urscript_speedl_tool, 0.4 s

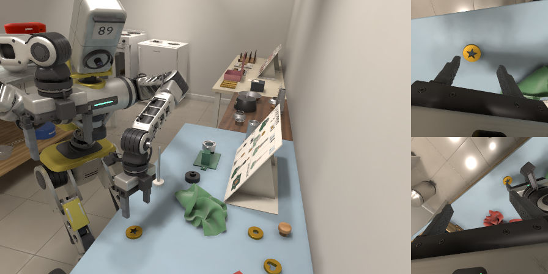R -293 318 565, 0 100 0, 62 0 78, 110. L -149 545 649, 0 100 0, 53 0 85, 72. Base. Camera 633, 4 43 90, 100 -9 0

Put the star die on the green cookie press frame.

speedl(in_tool([0.000, 0.000, 0.000, 0.00, 0.00, 0.00]), a=5) # right
rq_move(0) # right
speedl(in_tool([-0.016, -0.041, 0.099, 0.00, 0.00, -0.01]), a=5) # left
rq_move(88) # left
set_base([0.000, 0.000, 0.000])
